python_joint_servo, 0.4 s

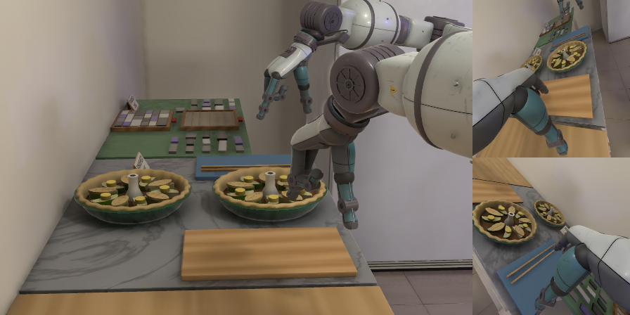R joints 145 92 -99 122 91 -62 7, 609 -432 153, 0 0 -100, 91 42 0, 82, tips 22 -12 152, 21 128 153, 9 54 93. L joints 146 65 -105 121 104 -52 -7, 637 180 146, 0 0 -100, -49 87 0, 84, tips 21 13 152, 21 -127 154, 8 -54 93. Torso joints 292. Camera 825 1078 513, -6 -95 -30, -100 6 0
right.servo_j([2.534, 1.599, -1.727, 2.130, 1.582, -1.088, 0.121])
right.gripper.move(0.082)
right.move_thumb(0.022, -0.012, 0.152)
right.move_index(0.021, 0.128, 0.153)
right.move_middle(0.009, 0.054, 0.093)
left.servo_j([2.547, 1.143, -1.828, 2.121, 1.809, -0.908, -0.128])
left.gripper.move(0.084)
left.move_thumb(0.021, 0.013, 0.152)
left.move_index(0.021, -0.127, 0.154)
left.move_middle(0.008, -0.054, 0.093)
torso.move(0.292)

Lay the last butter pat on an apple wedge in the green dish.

right.servo_j([2.576, 1.661, -1.721, 2.023, 1.725, -1.161, -0.145])
right.gripper.move(0.085)
right.move_thumb(0.021, -0.014, 0.152)
right.move_index(0.021, 0.130, 0.153)
left.servo_j([2.550, 1.143, -1.827, 2.121, 1.810, -0.912, -0.127])
left.gripper.move(0.083)
left.move_index(0.021, -0.129, 0.153)
torso.move(0.291)
